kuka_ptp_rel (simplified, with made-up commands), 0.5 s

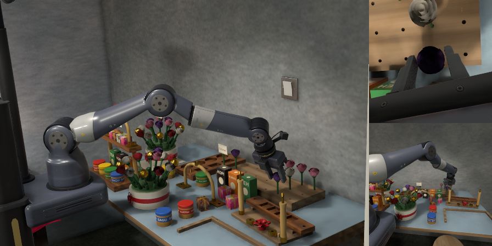R joints 40 78 28 24 58 122, 669 -414 918, 45 7 -89, 13 -99 -1, 44. Torso joints 575. Base. Camera -514 -1550 1557, 56 79 -25, 81 -59 -7

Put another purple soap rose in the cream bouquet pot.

PTP_REL {A1 0.01, A2 0.10, A3 -0.18, A4 -0.04, A5 0.13, A6 0.06}
GRIP(23.5)
